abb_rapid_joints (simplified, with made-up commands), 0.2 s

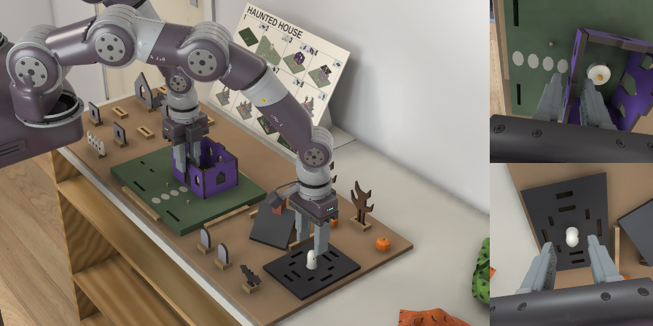R joints 44 71 15 55 0 39 -44, 429 -544 87, 0 0 -100, -1 100 0, 44. L joints -47 59 25 65 0 32 -43, 379 -157 99, 0 0 -100, 100 1 0, 28. Torso joints 846. Base. Camera -428 -1518 1107, 49 69 -54, 81 -59 -2
T_ROB_R: MoveAbsJ [43.8,70.7,15.0,54.7,0.0,39.4,-44.3], v10, fine, tool0;
T_ROB_R: g_MoveTo 43.9;
T_ROB_L: MoveAbsJ [-47.2,58.8,24.7,64.9,0.1,31.6,-42.5], v10, fine, tool0;
T_ROB_L: g_MoveTo 27.6;
Set_torso [846.3];
Set_base [0.0,0.0,0.0];

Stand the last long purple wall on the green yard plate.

T_ROB_R: MoveAbsJ [43.6,75.7,14.3,51.1,0.0,38.6,-44.1], v150, fine, tool0;
T_ROB_L: MoveAbsJ [-47.2,56.4,24.8,66.5,0.1,32.2,-42.6], v60, fine, tool0;
T_ROB_L: g_MoveTo 33.6;
Set_base [0.1,0.0,0.0];
